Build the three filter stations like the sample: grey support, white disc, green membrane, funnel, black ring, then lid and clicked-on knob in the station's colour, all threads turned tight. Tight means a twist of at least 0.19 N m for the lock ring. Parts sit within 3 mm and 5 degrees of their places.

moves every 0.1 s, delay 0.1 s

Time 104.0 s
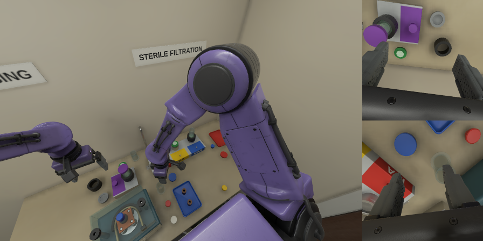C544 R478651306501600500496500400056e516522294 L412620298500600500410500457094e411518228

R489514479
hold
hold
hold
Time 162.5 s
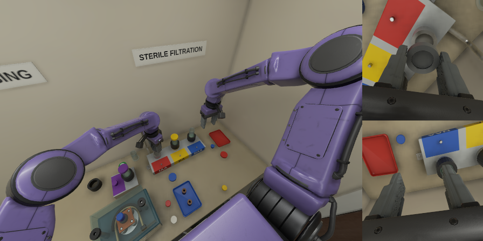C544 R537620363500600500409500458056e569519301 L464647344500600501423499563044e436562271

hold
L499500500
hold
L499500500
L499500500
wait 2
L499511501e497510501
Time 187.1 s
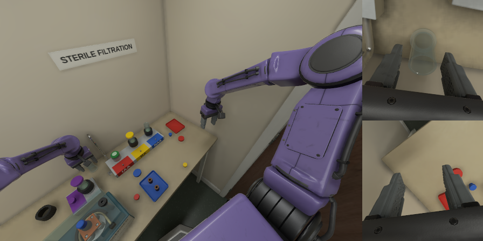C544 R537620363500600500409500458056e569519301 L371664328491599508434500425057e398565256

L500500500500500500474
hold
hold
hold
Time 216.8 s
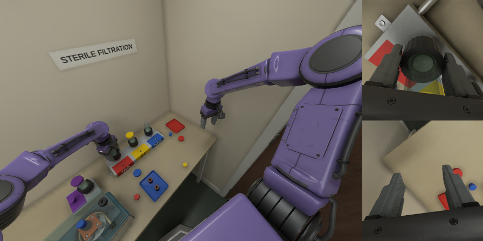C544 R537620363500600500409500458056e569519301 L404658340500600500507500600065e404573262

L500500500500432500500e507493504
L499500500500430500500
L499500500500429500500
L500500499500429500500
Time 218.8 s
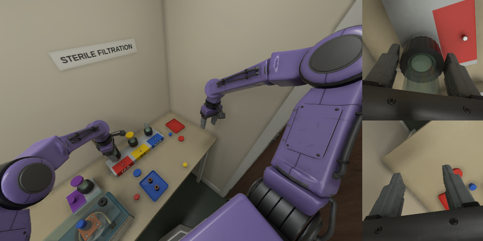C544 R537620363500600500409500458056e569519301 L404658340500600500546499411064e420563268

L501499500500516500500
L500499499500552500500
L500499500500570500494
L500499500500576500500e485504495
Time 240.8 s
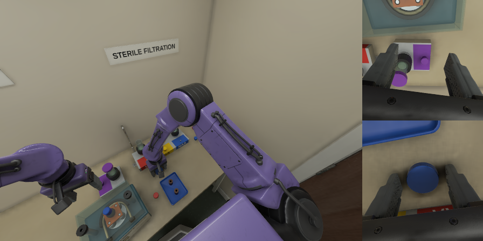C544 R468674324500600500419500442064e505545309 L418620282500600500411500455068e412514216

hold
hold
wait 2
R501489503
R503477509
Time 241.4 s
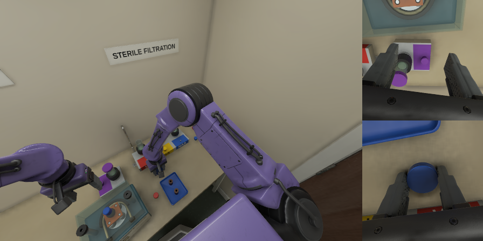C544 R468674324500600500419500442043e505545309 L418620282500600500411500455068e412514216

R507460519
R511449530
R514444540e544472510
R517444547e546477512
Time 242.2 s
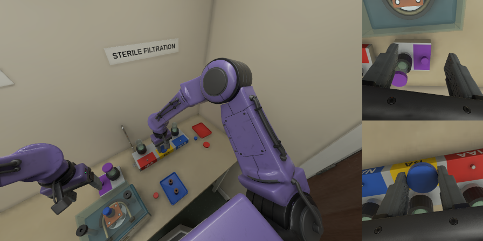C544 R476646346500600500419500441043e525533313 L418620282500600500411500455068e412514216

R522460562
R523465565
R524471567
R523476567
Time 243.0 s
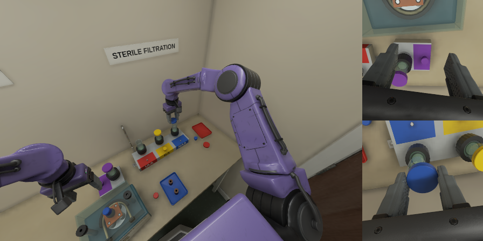C544 R488628381500600499419499442043e536539322 L418620282500600500411500455068e412514215

hold
hold
hold
hold
R499510500
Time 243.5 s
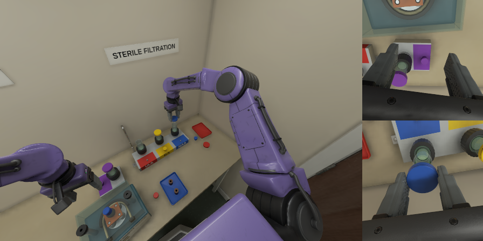C544 R489628385500600500419500442043e537541323 L418620282500600500411500455068e412514216

R499520500
R499527500
R500528500
R500524500
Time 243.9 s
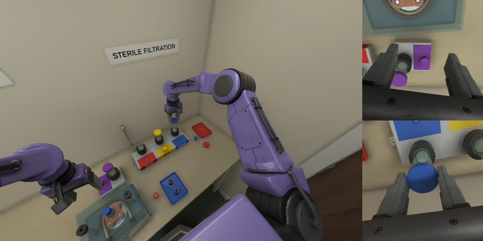C544 R489633385500600500419500442043e536543324 L418620282500600500411500455068e412514216

R501519500
R500513500
R500509500
hold
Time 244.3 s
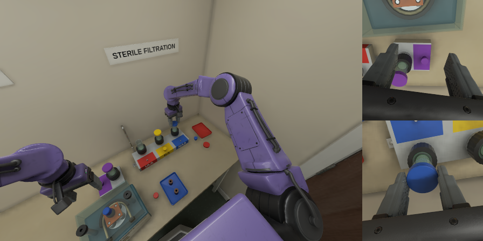C544 R489639385500600500419500441043e535546325 L418620282500600500411500455068e412514216

hold
hold
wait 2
R500500500500500500513
hold
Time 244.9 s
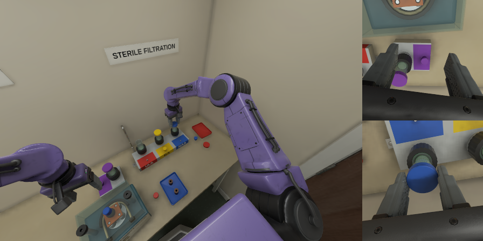C544 R489640385500600500419500442043e534547326 L418620282500600500411500455068e412514216

hold
hold
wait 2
R504490493501495500500e511489497
R509481485501490501500
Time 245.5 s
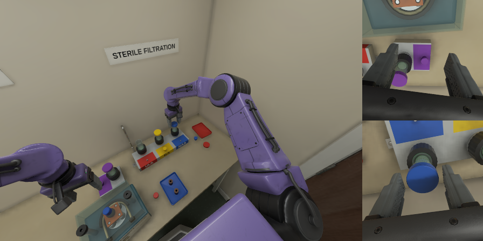C544 R489640385500600500419500441056e534547326 L418620282500600500411500455068e412514216

R516478477502483501500
R522484471501478502490
R527497469501474502500
R530509471501473502500
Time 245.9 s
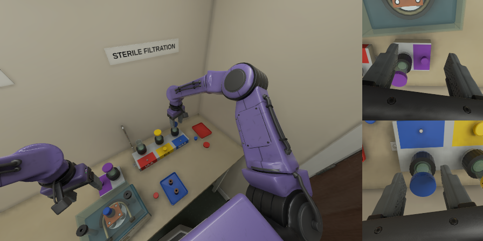C544 R494634378498600502430500428046e542539323 L418620282500600500411500455068e412514216

R533522476501472502500
R536530482501472502500
R539535491501472502500
R541538499501473502500
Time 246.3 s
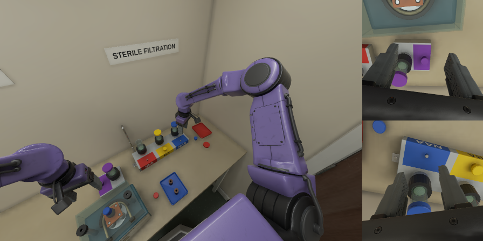C544 R504641371496600502454500411046e554536322 L418620282500600500411500455068e412514216

R540539508501473502500
R539540514501473502500e534535512
R536540521501473502500e530541513
R534541524500473502500
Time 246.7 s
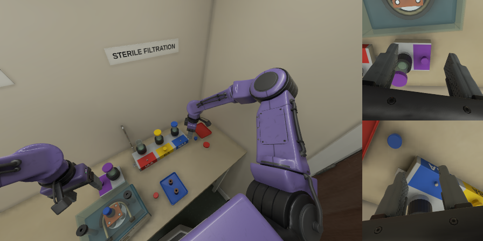C544 R516653373492600501482500402046e564544325 L418620282500600500411500455068e412514216

R528537523500477502500
R521532519500482502500
R513521512501489501500
hold
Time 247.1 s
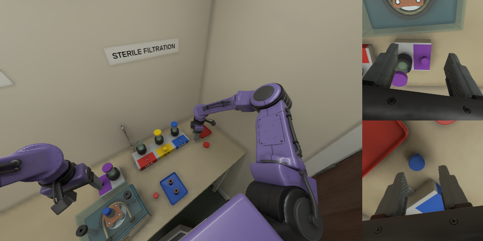C544 R524664380490600499506499400046e571557328 L418620282500600500411500455068e412514215

hold
hold
hold
hold
R501508501
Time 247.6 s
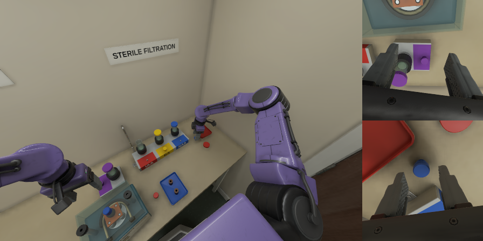C544 R526666381490600499509500400046e571559329 L418620282500600500411500455068e412514216

R501516502
R501519501
R500516501
R500510500
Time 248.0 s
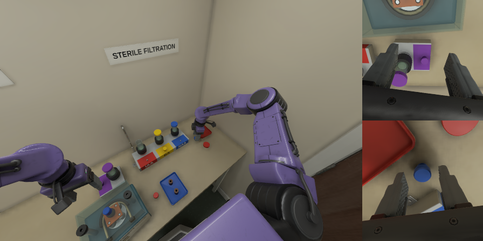C544 R526668381490600499509500400046e570561330 L418620282500600500411500455068e412514216

R500505500
hold
R500500500500499500469
hold
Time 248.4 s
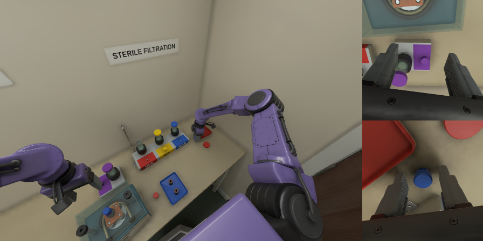C544 R526672381490600499509500400046e569563330 L418620282500600500411500455068e412514216

hold
R500500500500500500500
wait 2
R494486498500506500500
R488472495500511500500
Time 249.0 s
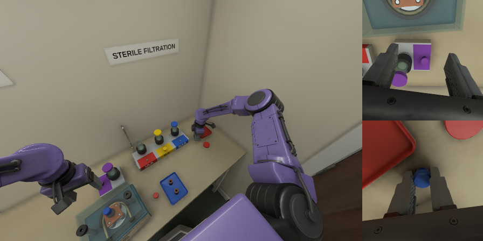C544 R526672381490600499510500400024e569563330 L418620282500600500411500455068e412514216

R481459493500518500500
R476456490500523500500
R473457489499526500500e488466491
R472462488499527500500e485468491
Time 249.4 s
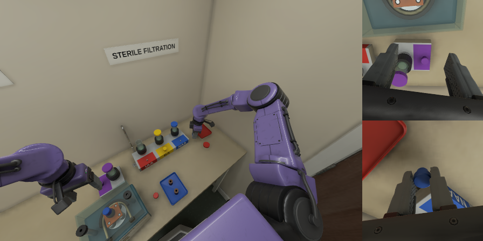C544 R521662380490599501495501400024e568555328 L418620282500600500411500455068e412514216

R472471489499527500500e480473492
R472481489499527500500e475477493
R472490489500528500500e471481495
R472495489500528500500
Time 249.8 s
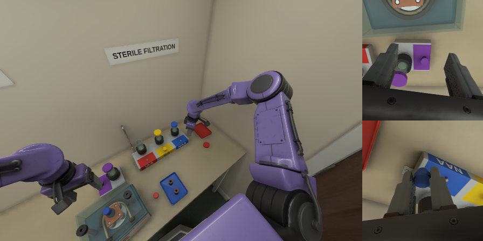C544 R513652376491600503466500406024e562545326 L418620282500600500411500455068e412514216

R472499488500528500500
R473501489500527500500
R476502490500523500500
R480502492500519500500
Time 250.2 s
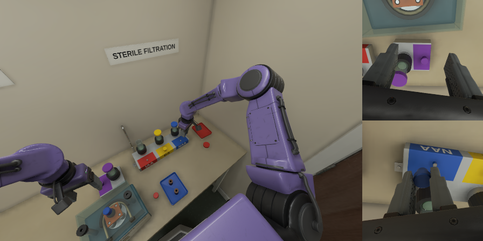C544 R504651373492600506440500420024e552541325 L418620282500600500411500455068e412514216

R487502495
R493501497500507501500
hold
hold
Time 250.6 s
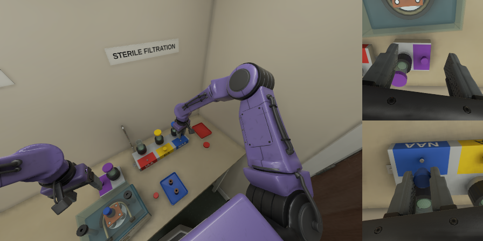C544 R499652371493600507428500431024e546539324 L418620282500600500411500455068e412514216

R501500500500500500500
hold
R500501500
R501509500
R502518500
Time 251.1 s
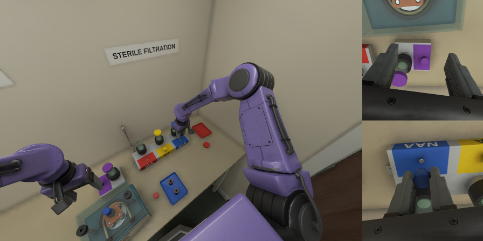C544 R499652371493599507427500432024e545539323 L418620282500600500411500455068e412514216

R502524500
R501525500
R500521500
R500516500
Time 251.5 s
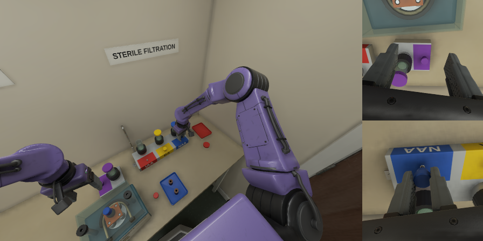C544 R499658371493600507427500432024e544543325 L418620282500600500411500455068e412514216

R500511500
R500507500
hold
hold
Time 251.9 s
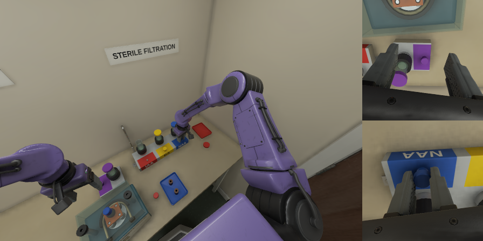C544 R499662371493599507427500432024e542545326 L418620282500600500411500455068e412514216

R500501500
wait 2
R500505500
R500510500
R500514500
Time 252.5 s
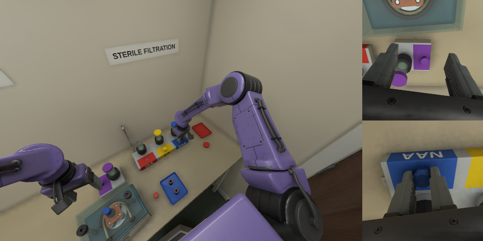C544 R499663371493599507427500432024e542546327 L418620282500600500411500455068e412514216

R500516500
R500518500
R501518500
R501517500
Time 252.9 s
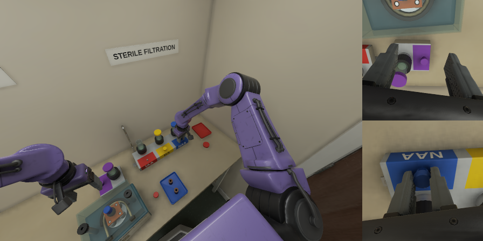C544 R499664373493599509427501431025e541547328 L418620282500600500411500455068e412514217

hold
hold
R501508500
R501500500
R501499500
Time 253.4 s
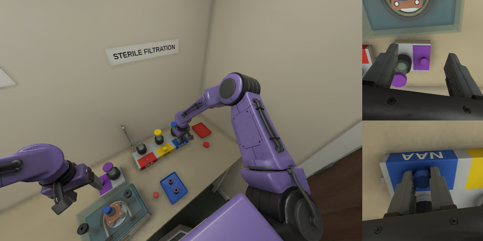C544 R499664372493599509427501432024e541547328 L418620282500600500411500455068e412514217

R501498500
hold
hold
hold
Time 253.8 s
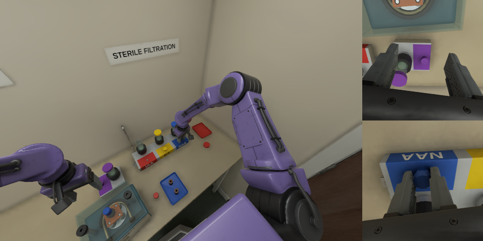C544 R499663371493599507427500431024e542546327 L418620282500600500411500455068e412514216

hold
R500500500
hold
hold
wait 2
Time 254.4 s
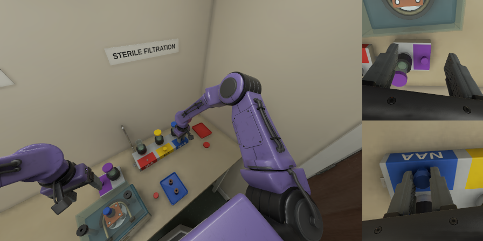C544 R499664371493599507427500432024e542546327 L418620282500600500411500455068e412514216

hold
hold
hold
R500500500500500500514
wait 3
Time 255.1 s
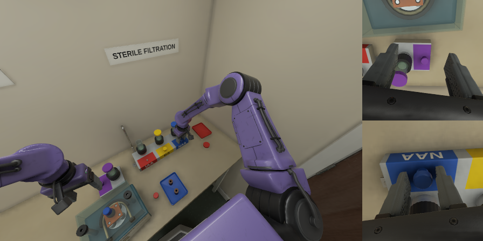C544 R499664371493599507427500432038e542546327 L418620282500600500411500455068e412514216

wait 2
R503488499
R508476499499500499500
R524466499499498499500
R542466497498497498526
